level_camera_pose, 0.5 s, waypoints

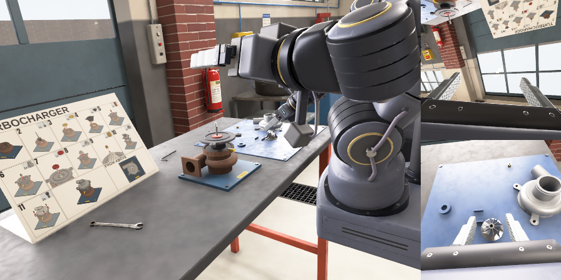R 207 338 1128, -59 67 46, 62 0 79, 54. L 29 43 471, -53 7 85, -83 -27 -49, 110. Base. Camera 394, -3 32 95, 100 10 0
R552585532441567546562500579054 L507511368447507585417473451110 B500500500

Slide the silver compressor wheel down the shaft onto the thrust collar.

R552590532441567546562500579054
